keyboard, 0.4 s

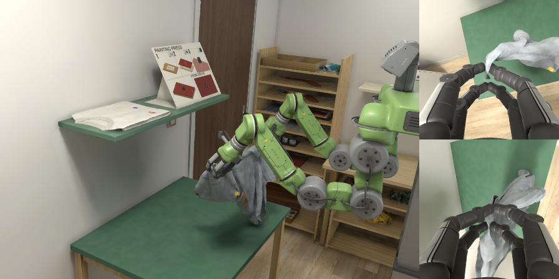R 274 623 1765, -44 86 25, 75 50 -42, 0, tips 18 1 140, 18 12 142, -18 8 148, -18 -8 148. L 51 613 1394, -48 83 28, 71 17 69, 1, tips 18 4 147, 18 -13 148, -18 -6 147, -18 3 147. Base. Camera 1854, 2 33 94, 100 -5 0

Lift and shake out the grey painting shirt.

R> a4 f2 s6 j1 L> d1 r45 w15 i4 q1 j4 x1
